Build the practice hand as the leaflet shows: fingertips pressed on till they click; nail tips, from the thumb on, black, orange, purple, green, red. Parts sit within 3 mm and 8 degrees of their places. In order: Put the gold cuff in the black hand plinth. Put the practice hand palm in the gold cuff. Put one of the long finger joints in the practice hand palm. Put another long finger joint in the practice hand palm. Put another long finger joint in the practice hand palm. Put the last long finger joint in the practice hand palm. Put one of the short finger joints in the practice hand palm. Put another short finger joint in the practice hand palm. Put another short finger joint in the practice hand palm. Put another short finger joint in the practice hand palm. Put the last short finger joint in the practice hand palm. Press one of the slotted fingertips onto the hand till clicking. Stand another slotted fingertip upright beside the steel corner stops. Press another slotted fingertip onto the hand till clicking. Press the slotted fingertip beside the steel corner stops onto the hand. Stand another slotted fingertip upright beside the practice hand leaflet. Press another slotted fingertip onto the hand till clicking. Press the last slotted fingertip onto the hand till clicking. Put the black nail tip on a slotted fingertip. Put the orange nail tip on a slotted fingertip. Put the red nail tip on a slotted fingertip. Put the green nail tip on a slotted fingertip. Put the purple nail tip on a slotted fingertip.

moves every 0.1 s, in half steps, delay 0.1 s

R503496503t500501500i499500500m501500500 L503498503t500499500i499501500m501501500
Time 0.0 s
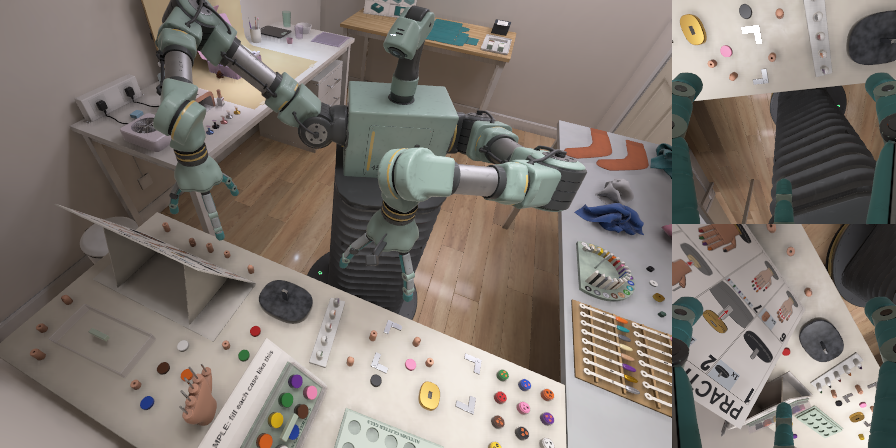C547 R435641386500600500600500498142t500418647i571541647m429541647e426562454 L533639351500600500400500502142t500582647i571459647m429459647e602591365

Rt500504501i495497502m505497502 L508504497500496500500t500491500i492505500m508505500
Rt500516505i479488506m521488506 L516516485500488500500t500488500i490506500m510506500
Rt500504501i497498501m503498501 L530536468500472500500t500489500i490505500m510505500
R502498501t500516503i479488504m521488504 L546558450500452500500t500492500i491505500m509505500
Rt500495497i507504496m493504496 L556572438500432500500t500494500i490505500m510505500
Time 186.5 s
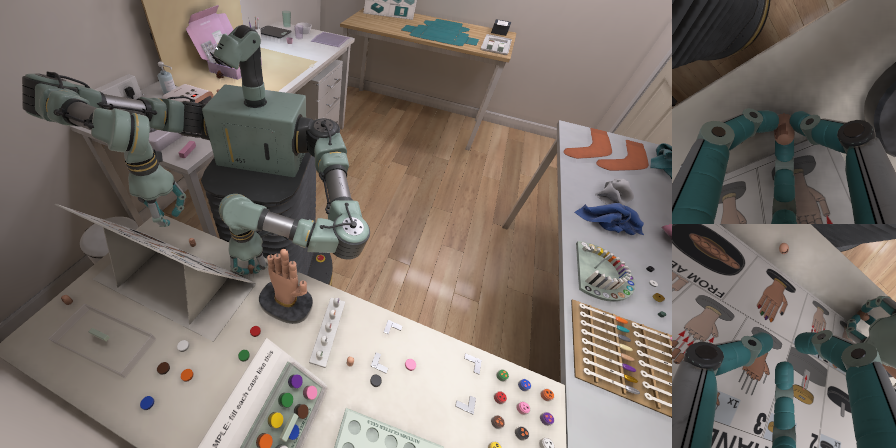C547 R403655395500600500594500466023t500480646i517510646m483510646e344599432 L449706392501600500592499460013t500515646i513493646m487493646e518658386

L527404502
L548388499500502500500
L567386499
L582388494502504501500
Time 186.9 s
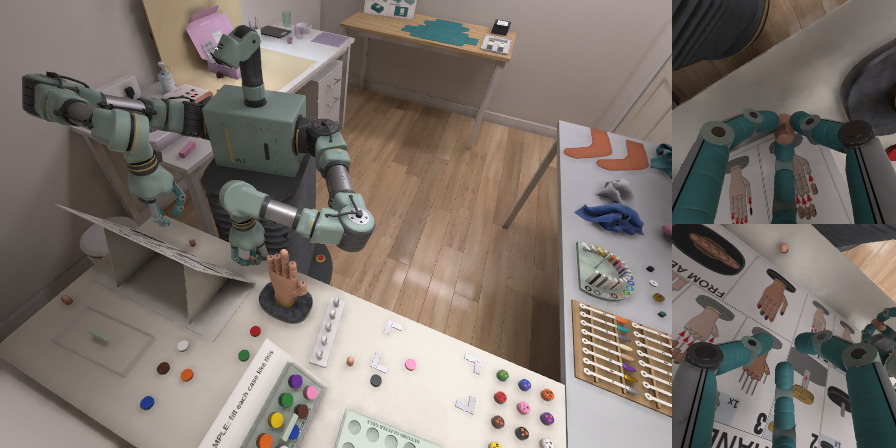C547 R403655395500600500594500466023t500480646i517510646m483510646e344599432 L453693392501600500592499460013t500515646i513493646m487493646e521648386

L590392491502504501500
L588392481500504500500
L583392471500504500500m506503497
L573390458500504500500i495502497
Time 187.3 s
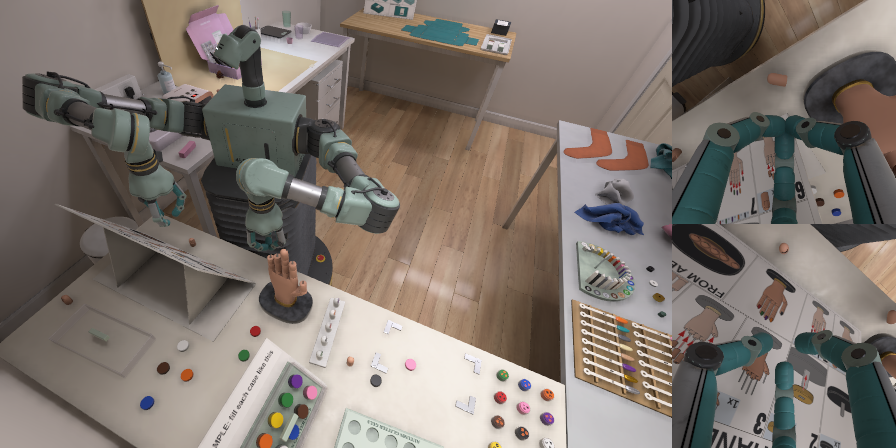C547 R403655395500600500594500466023t500480646i517510646m483510646e344599432 L467675390500600500591500458000t500509643i506497643m494497643e534635391

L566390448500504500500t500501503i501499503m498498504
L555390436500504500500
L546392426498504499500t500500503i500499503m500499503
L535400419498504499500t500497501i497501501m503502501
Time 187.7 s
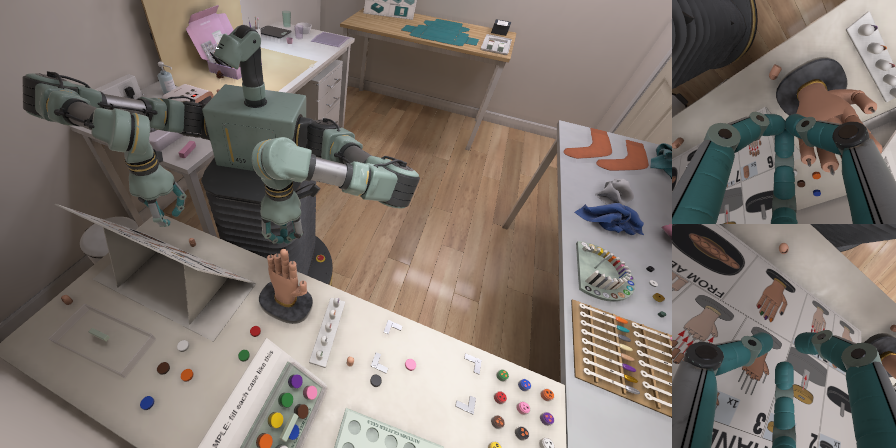C547 R403655395500600500594500466023t500480646i517510646m483510646e344599432 L478657382500600500590501456002t500510646i508496646m492496646e542622398

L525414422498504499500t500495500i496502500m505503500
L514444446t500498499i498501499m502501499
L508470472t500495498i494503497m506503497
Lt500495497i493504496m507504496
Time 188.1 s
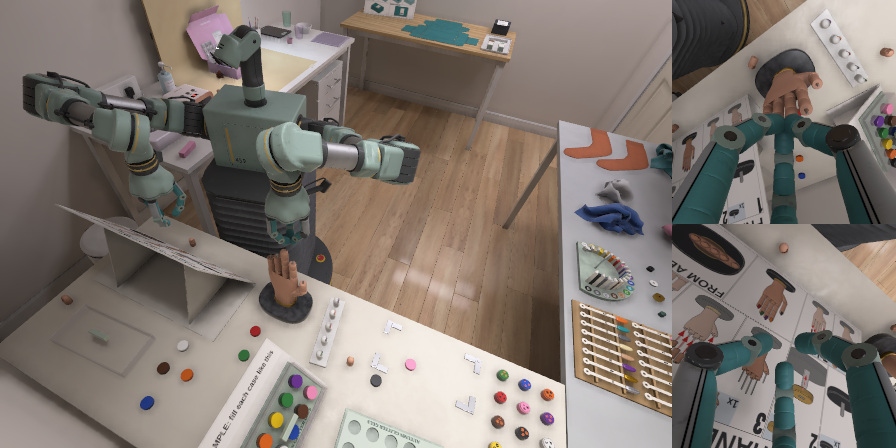C547 R403655395500600500594500466023t500480646i517510646m483510646e344599432 L483643370500600501589501454000t500508647i507496648m493496648e540610402

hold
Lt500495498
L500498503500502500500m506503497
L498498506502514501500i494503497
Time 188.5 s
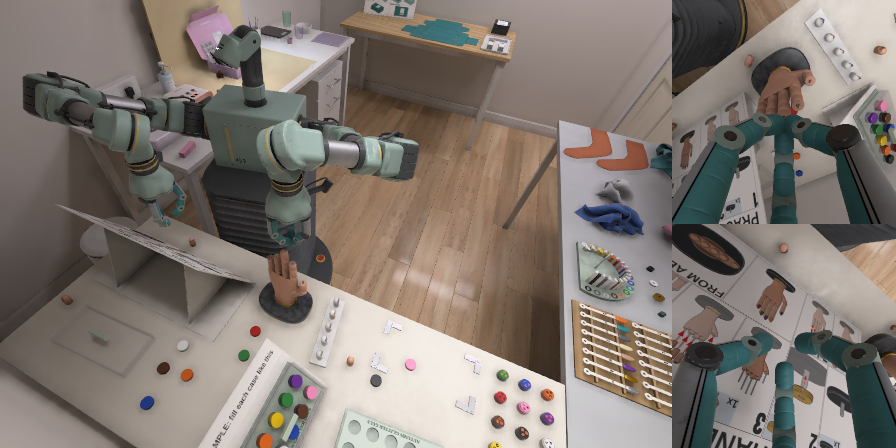C547 R403655395500600500594500466023t500480646i517510646m483510646e344599432 L484642368500600500589500454000t500508647i506497647m494496647e540609402

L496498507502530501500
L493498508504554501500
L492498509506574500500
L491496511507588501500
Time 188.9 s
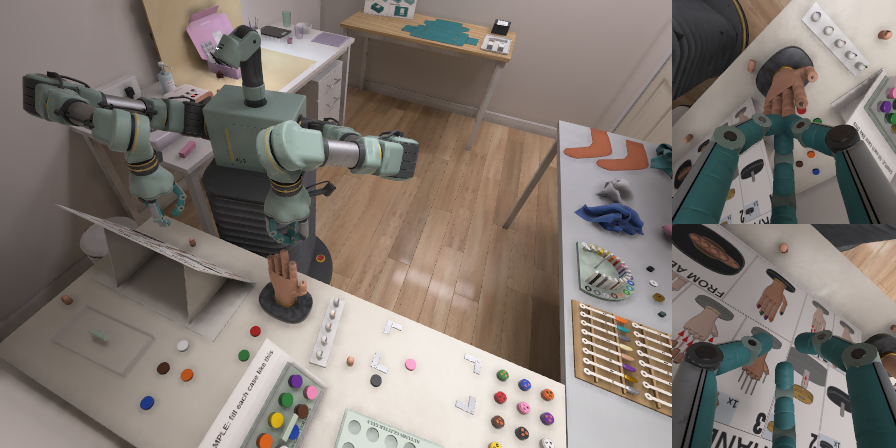C547 R403655395500600500594500466023t500480646i517510646m483510646e344599432 L483642369500600502578501438000t500507647i506496647m494496647e540608402

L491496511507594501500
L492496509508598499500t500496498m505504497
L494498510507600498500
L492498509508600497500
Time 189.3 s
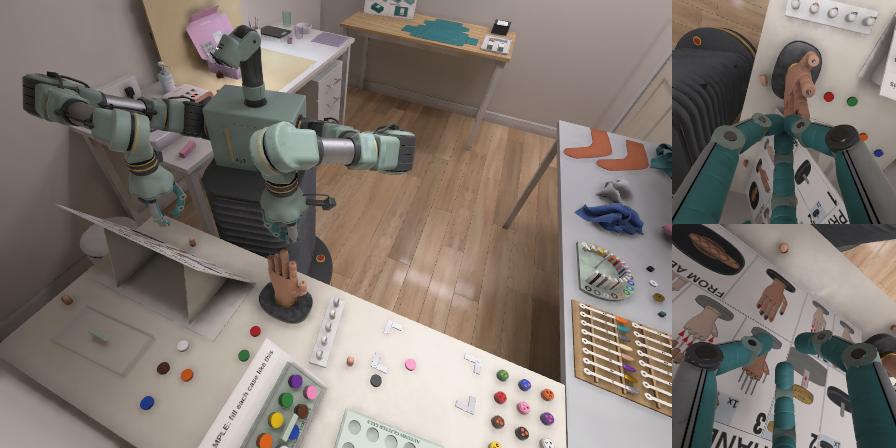C547 R403655395500600500594500466023t500480646i517510646m483510646e344599432 L482642370502600506536505407000t500507647i506496647m494496647e538605403

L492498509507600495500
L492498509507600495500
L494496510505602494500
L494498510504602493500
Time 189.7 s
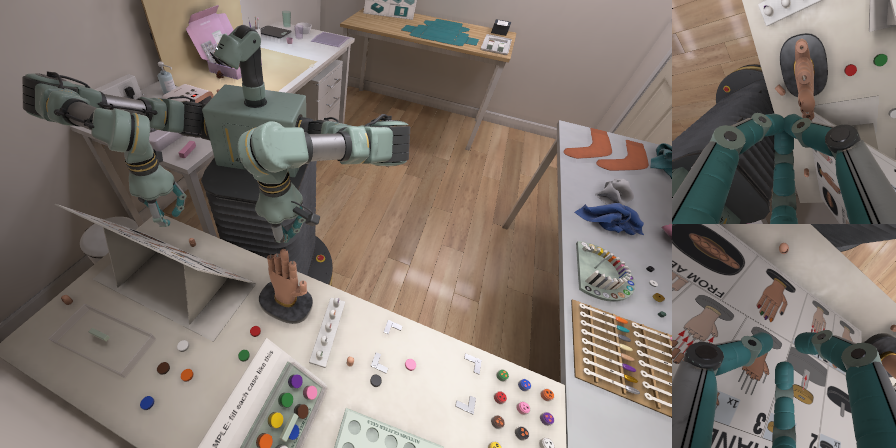C547 R403655395500600500594500466023t500480646i517510646m483510646e344599432 L481642371508599507481509402000t500508647i506496647m494496647e534600404

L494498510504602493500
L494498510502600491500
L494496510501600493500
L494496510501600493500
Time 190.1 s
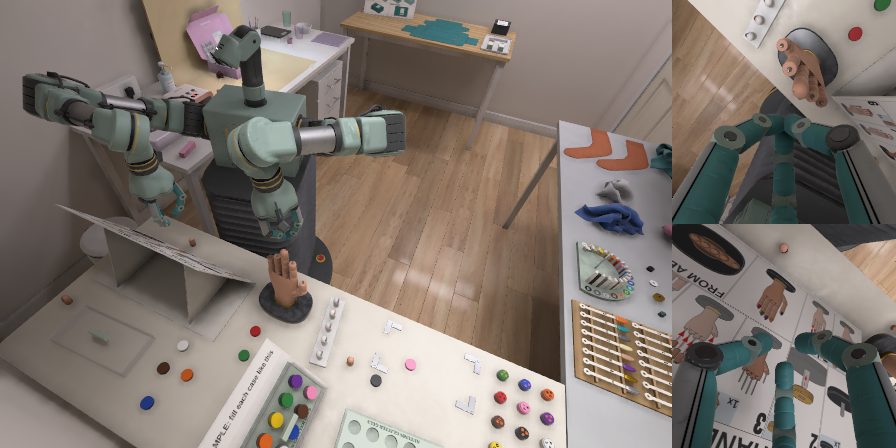C547 R403655395500600500594500466023t500480646i517510646m483510646e344599432 L480642373516599502431513428000t500508647i506496647m494496647e532596405

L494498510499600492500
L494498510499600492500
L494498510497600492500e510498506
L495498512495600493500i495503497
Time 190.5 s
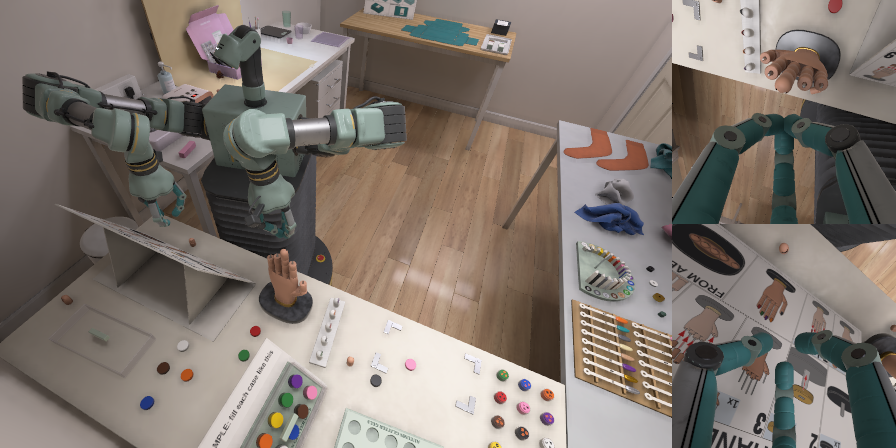C547 R403655395500600500594500466023t500480646i517510646m483510646e344599432 L479642374519598492404516477000t500508647i506496647m494496647e531593408

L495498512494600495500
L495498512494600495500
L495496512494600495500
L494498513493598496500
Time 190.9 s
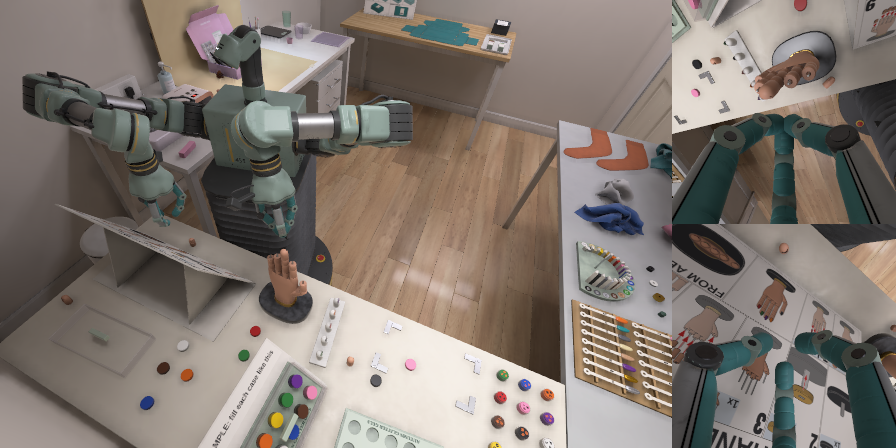C547 R403655395500600500594500466023t500480646i517510646m483510646e344599432 L478642375514597480407520531000t500508647i506496647m494496647e535593410

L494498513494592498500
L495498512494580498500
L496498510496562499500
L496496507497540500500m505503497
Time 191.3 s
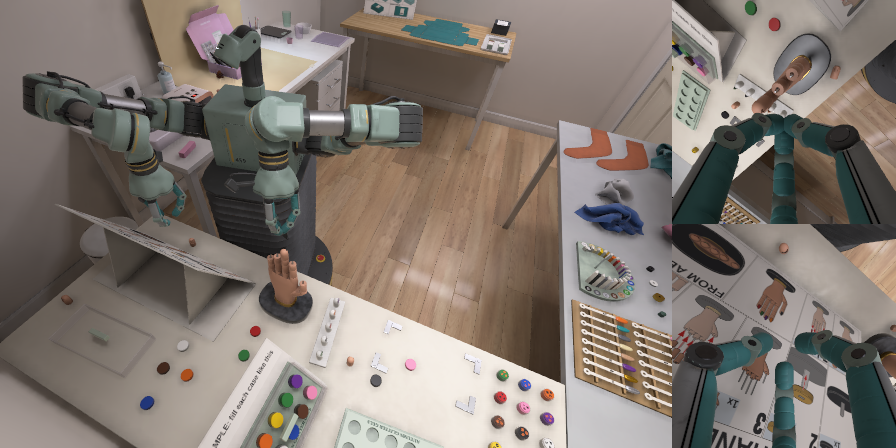C547 R403655395500600500594500466023t500480646i517510646m483510646e344599432 L477642376503596472434523571000t500508647i506496647m494496647e541594412

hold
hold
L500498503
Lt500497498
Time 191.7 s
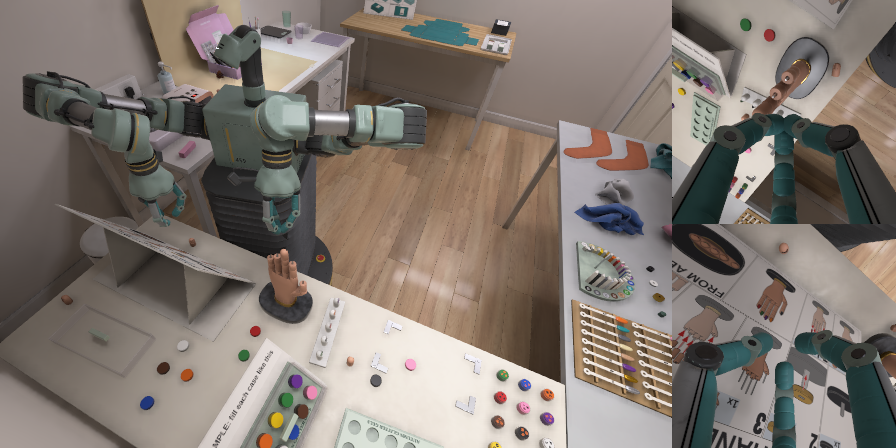C547 R403655395500600500594500466023t500480646i517510646m483510646e344599432 L476642377499596471444524579000t500508647i506496647m494496647e544596413

hold
B497501500
Lt500496498 B486503501
B473506502
L504492514497500500500 B466508503
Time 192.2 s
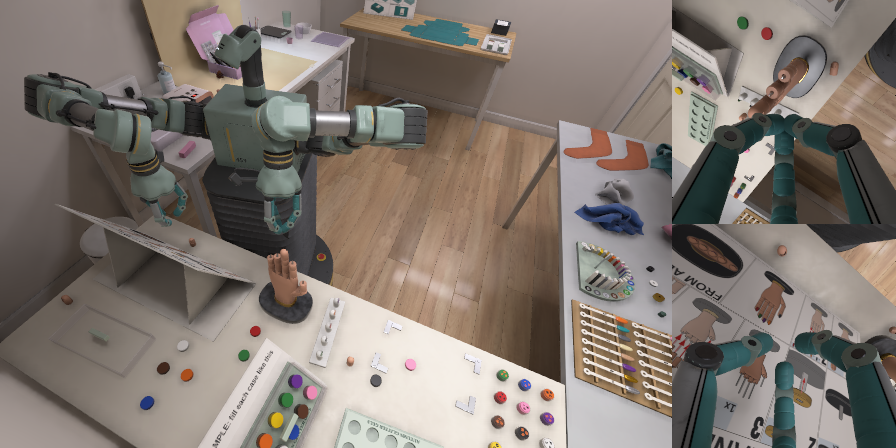C547 R404656397500600501594500467023t500480646i517510646m483510646e345599434 L478643379500596472443523579000t500508647i506497647m494497647e545596415

B471507503
B484504502
hold
hold
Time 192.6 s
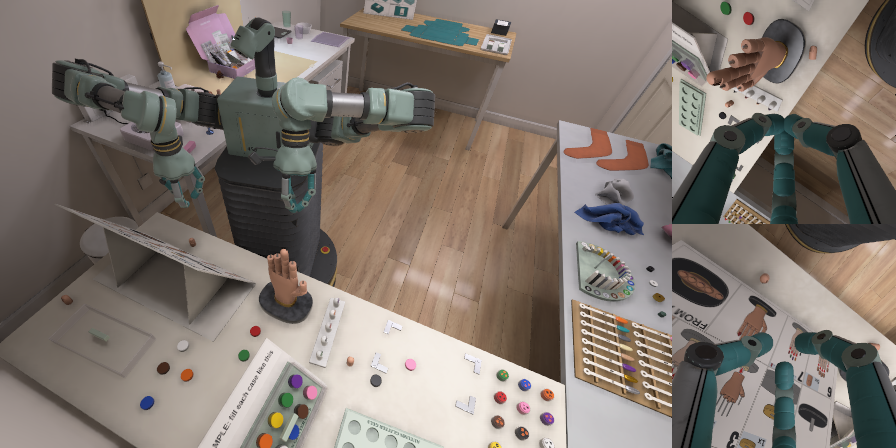C547 R411654410500600499595500467023t500480646i517510646m483510646e350599444 L484641393499595469443525578000t500508647i506497647m494497647e550595427

hold
hold
hold
hold
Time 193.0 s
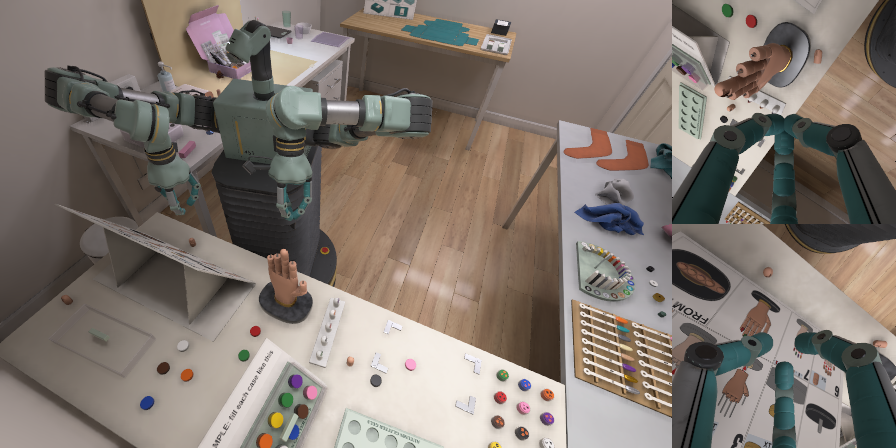C547 R409656406500600501594500467023t500480646i517510646m483510646e350599443 L482642389500596471443524579000t500508647i506497647m494497647e550596426

hold
hold
hold
hold
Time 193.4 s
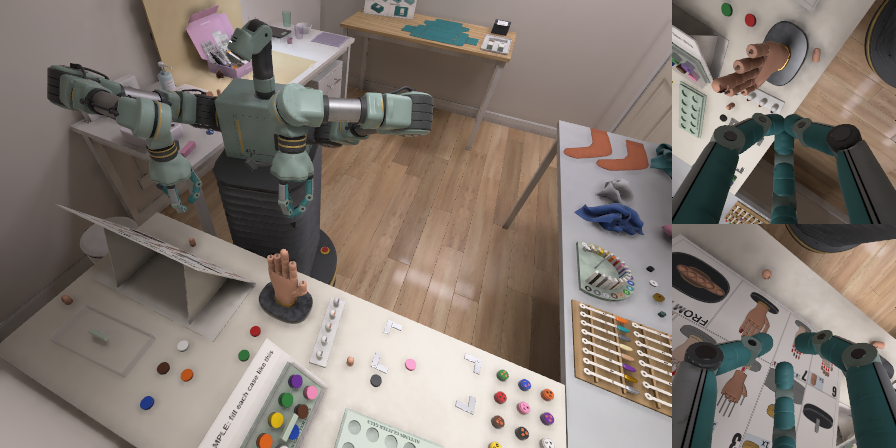C547 R410655407500600500594500467023t500480646i517510646m483510646e350599444 L483642389500596470443524579000t500508647i506497647m494497647e550596426

Lm504503497
hold
L500500503
L499514502
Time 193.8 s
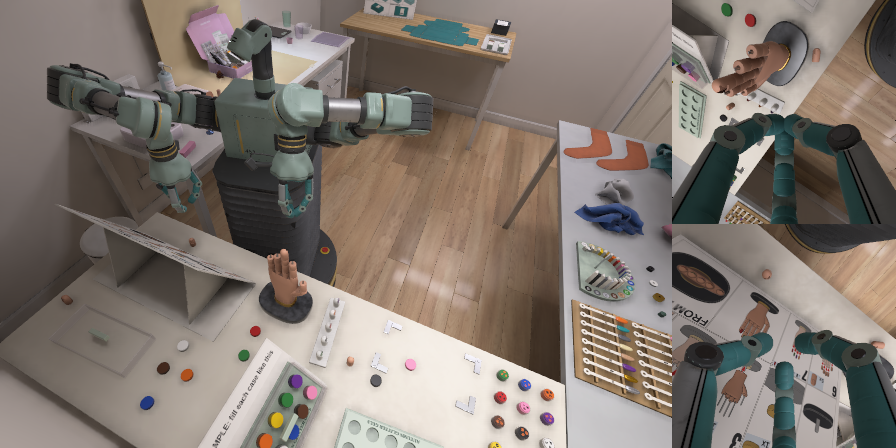C547 R410655407500600500594500467023t500480646i517510646m483510646e350599444 L483642390500596470443524578000t500508647i506497647m493497647e550595426

L499534502
L499566502
L500596503
L500618503
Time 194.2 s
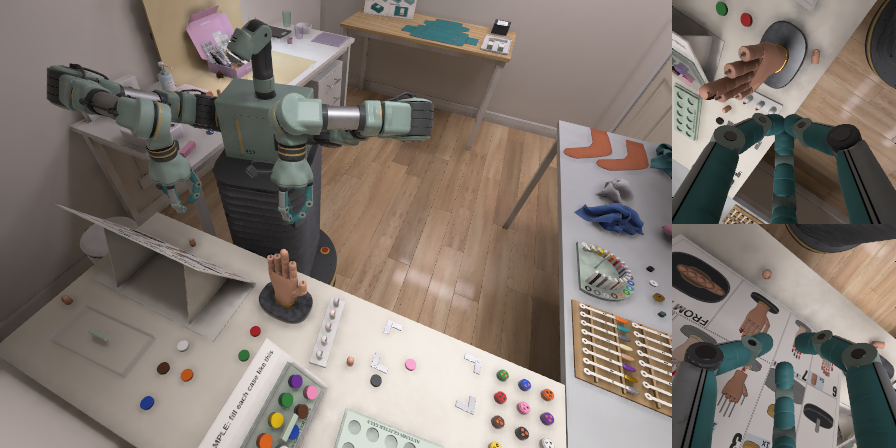C547 R410655407500600500594500467023t500480646i517510646m483510646e350599444 L483649389500596470443524578000t500508647i506497647m493497647e550598425

L500632503
L500636503m505503497
L500638503
L500634503
